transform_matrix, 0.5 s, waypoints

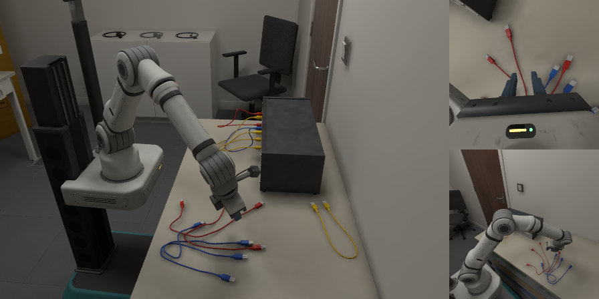R 531 -290 75, 13 40 -91, 59 -77 -26, 30. Base. Camera 629 -1067 745, -13 85 -51, 99 15 -1
matrix: 0.800 0.587 0.125 0.531 0.501 -0.768 0.398 -0.290 0.330 -0.256 -0.909 0.075; gripper: 0.030
base: 0.000 0.000 0.000

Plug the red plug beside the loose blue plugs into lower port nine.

matrix: 0.908 0.099 0.408 0.589 0.079 -0.995 0.067 -0.344 0.412 -0.028 -0.911 0.070
